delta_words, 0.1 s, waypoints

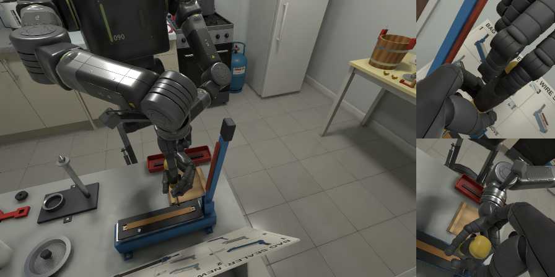R -94 389 339, 2 98 -21, -20 21 96, 54, tips 15 13 125, 24 81 125, 6 82 126, -10 40 66, -21 39 60. L -103 465 310, -30 17 -94, -95 0 30, 8, tips 15 -35 125, 24 -58 126, 6 -58 125, -10 -40 66, -22 -39 60. Base. Camera 659, -1 68 74, 100 1 0

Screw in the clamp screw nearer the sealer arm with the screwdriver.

R left 6 down 11 near 3 tipaway 1 ccw 1 tipright 2 close 12t500506500i500492500m500493500r500500500l500500500 L right 0 tipaway 1 close 1t500500500i500500500m500500500r500500500l501500500 B501500500
